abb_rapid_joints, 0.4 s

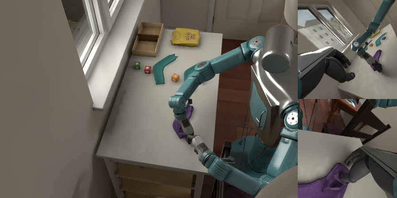R joints 75 6 -66 65 82 -80 -59, 527 23 18, 5 -13 -99, -33 93 -13, 36, tips 15 20 124, 21 71 125, 4 72 125. L joints 53 44 -10 99 102 -79 -40, 540 222 232, 17 -47 -87, -30 81 -50, 27, tips 15 -26 124, 21 -67 125, 4 -68 125. Torso joints 205. Base. Camera 758 910 1423, -3 -64 -77, -99 12 -6
T_ROB_R: MoveAbsJ [75.5,6.1,-65.8,64.8,81.6,-80.1,-59.4], vmax, fine, tool0;
T_ROB_R: g_MoveTo 35.7;
T_ROB_R: Set_thumb [15.3,20.4,124.2];
T_ROB_R: Set_index [20.7,70.8,125.2];
T_ROB_R: Set_middle [4.5,71.5,125.1];
T_ROB_L: MoveAbsJ [52.5,43.8,-9.6,98.6,102.1,-79.0,-39.8], vmax, fine, tool0;
T_ROB_L: g_MoveTo 26.7;
T_ROB_L: Set_thumb [15.3,-25.7,124.0];
T_ROB_L: Set_index [21.0,-67.2,125.3];
T_ROB_L: Set_middle [3.7,-67.6,125.2];
Set_torso [205.5];
Set_base [0.0,0.0,0.0];

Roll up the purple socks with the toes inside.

T_ROB_R: MoveAbsJ [74.8,7.0,-65.4,64.9,81.5,-79.5,-60.1], vmax, fine, tool0;
T_ROB_R: g_MoveTo 23.0;
T_ROB_R: Set_thumb [15.3,26.6,124.2];
T_ROB_R: Set_index [20.7,64.0,125.2];
T_ROB_R: Set_middle [4.5,63.3,125.2];
T_ROB_L: MoveAbsJ [52.6,43.8,-9.7,98.4,102.1,-79.0,-39.8], vmax, fine, tool0;
T_ROB_L: Set_thumb [15.2,-26.2,123.7];
T_ROB_L: Set_index [21.0,-67.1,125.2];
T_ROB_L: Set_middle [4.2,-67.0,124.8];
Set_base [0.1,-0.1,0.0];
